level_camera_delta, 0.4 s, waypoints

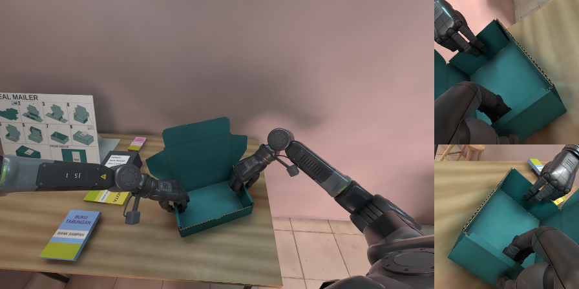R 98 563 375, -3 100 -1, -95 -3 -32, 9, tips 15 43 122, 23 67 124, 6 67 124, -10 43 57, -22 42 51. L -133 569 299, 0 100 1, -95 0 -31, 4, tips 15 -39 124, 24 -59 124, 6 -58 124, -10 -44 56, -22 -42 50. Base. Camera 612, 0 68 73, 100 0 0

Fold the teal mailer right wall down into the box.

R500498500499500504491t503525488i499489497m500490496r500500499l500500500 L500508497499500500496t502481493i499505498m499506498r500500501l501500501 B500500500
